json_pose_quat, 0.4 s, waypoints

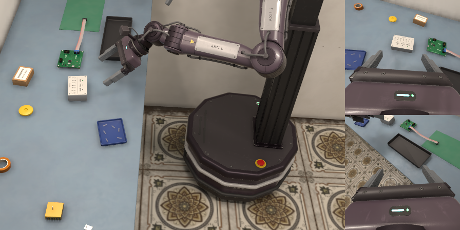R 430 -4 132, 45 60 -66, 77 -63 -4, 110. L 553 382 87, 75 24 -61, 31 -95 0, 110. Camera 297 1601 1187, 1 -69 -72, -99 -9 7
{"right": {"position": [0.430, -0.004, 0.132], "rotation": [0.195, -0.826, -0.383, -0.365], "gripper": 0.110}, "left": {"position": [0.553, 0.382, 0.087], "rotation": [0.067, -0.886, -0.140, -0.436], "gripper": 0.110}}

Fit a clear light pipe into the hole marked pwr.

{"done": true}
